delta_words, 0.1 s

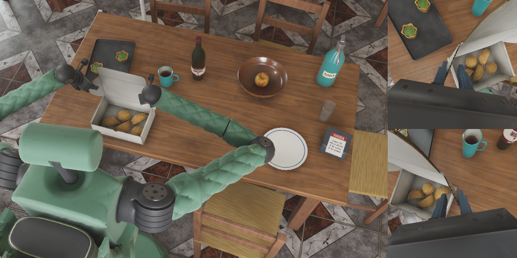R -201 1599 1075, -12 87 48, 96 -1 27, 27. L -478 1600 1153, 35 87 34, 68 1 -73, 26. Base. Camera 1809, 0 87 50, 100 0 0

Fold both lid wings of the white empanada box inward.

R right 12 up 12 near 2 tipnear 1 ccw 12 L left 12 up 13 away 3 cw 12 B500500500
